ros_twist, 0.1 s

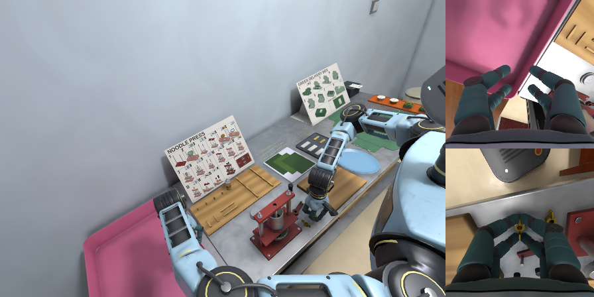R 307 -98 20, 0 0 -100, 44 90 0, 0, tips 19 -6 130, 19 7 131, -19 6 131, -19 -7 130. L 564 330 175, 0 0 -100, 18 -98 0, 28, tips 18 22 131, 19 -22 131, -19 -23 131, -19 23 131. Base. Camera 161 458 832, 59 -53 -61, -75 -64 -17

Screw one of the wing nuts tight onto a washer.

right_twist: {linear: {x: -0.001, y: 0.006, z: 0.073}, angular: {x: 0.00, y: 0.00, z: 0.00}}
right_gripper: {position: 0.000}
right_thumb: {thumb_x: 0.000, thumb_y: 0.000, thumb_z: 0.000}
right_index: {index_x: 0.000, index_y: 0.000, index_z: 0.000}
right_middle: {middle_x: 0.000, middle_y: 0.000, middle_z: 0.000}
right_ring: {ring_x: 0.000, ring_y: 0.000, ring_z: 0.000}
left_twist: {linear: {x: 0.000, y: 0.000, z: 0.000}, angular: {x: 0.00, y: 0.00, z: 0.00}}
left_gripper: {position: 0.029}
left_thumb: {thumb_x: 0.000, thumb_y: 0.000, thumb_z: 0.000}
left_index: {index_x: 0.000, index_y: 0.000, index_z: 0.000}
left_middle: {middle_x: 0.000, middle_y: 0.000, middle_z: 0.000}
left_ring: {ring_x: 0.000, ring_y: 0.000, ring_z: 0.000}
cmd_vel: {linear: {x: 0.000, y: 0.000}, angular: {z: 0.00}}
